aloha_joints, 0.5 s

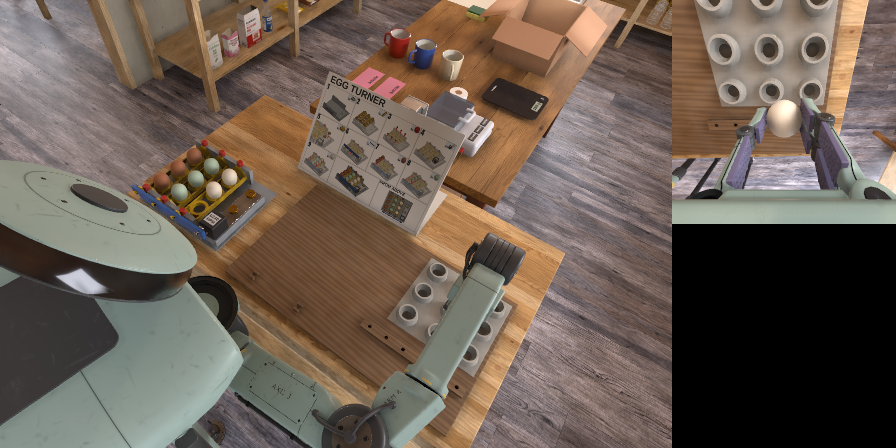R joints 87 107 -75 94 -72 103 3, 628 -304 134, 0 0 -100, 16 -99 0, 40. Torso joints 619. Base. Camera 144 -388 985, 44 41 -80, 73 -68 4
[1.512, 1.859, -1.312, 1.641, -1.260, 1.797, 0.046, 0.34, 0.619, 0.000, 0.000, 0.000]

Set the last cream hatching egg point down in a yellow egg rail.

[1.526, 1.910, -1.211, 1.967, -1.113, 1.750, 0.381, 0.31, 0.619, 0.000, 0.000, 0.000]
